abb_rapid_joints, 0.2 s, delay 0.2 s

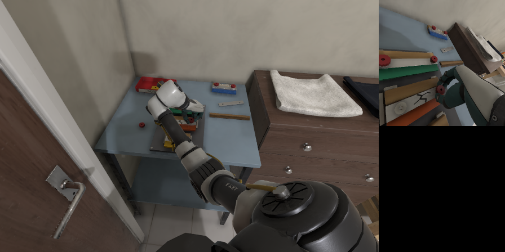R joints 34 14 77 -26 -105 77, 508 -438 57, 0 0 -100, -4 -100 0, 18, tips 15 31 124, 24 64 125, 6 64 124, -10 40 59, -21 40 53. Torso joints 358. Base. Head -39 44. Camera 71 -55 611, 53 -45 -72, -63 -77 2
MoveAbsJ [34.3,13.7,76.7,-26.4,-104.9,77.3], vmax, fine, tool0;
g_MoveTo 17.6;
Set_thumb [15.5,31.0,123.8];
Set_index [23.6,63.5,124.9];
Set_middle [5.5,63.7,124.2];
Set_ring [-9.7,40.2,58.9];
Set_little [-21.2,39.8,53.4];
Set_torso [357.8];
Set_base [0.0,0.0,0.0];
Set_head [-39.4,44.2];

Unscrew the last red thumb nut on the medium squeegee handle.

MoveAbsJ [20.0,26.1,97.6,2.5,-87.2,39.1], vmax, fine, tool0;
g_MoveTo 2.8;
Set_thumb [17.1,48.9,117.8];
Set_index [22.5,55.9,123.1];
Set_middle [5.4,56.3,121.6];
Set_ring [-9.8,40.9,57.7];
Set_little [-21.2,40.8,51.4];
Set_base [0.0,0.1,0.0];
Set_head [-39.3,44.2];
